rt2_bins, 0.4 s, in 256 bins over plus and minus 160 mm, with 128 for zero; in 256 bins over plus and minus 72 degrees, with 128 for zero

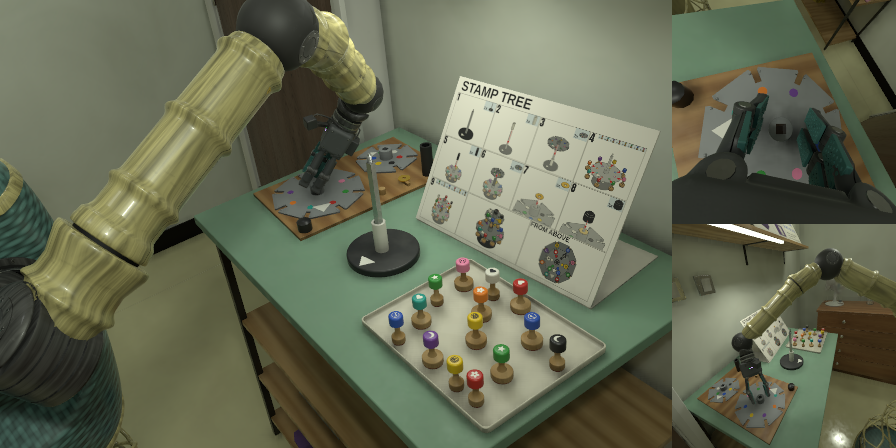R 775 112 54, -40 44 -81, 74 67 -1, 50. Base. Camera -14 -983 779, 51 67 -54, 73 -67 -15

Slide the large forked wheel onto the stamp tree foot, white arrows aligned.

0 128 128 121 128 128 128 140 128 128 128
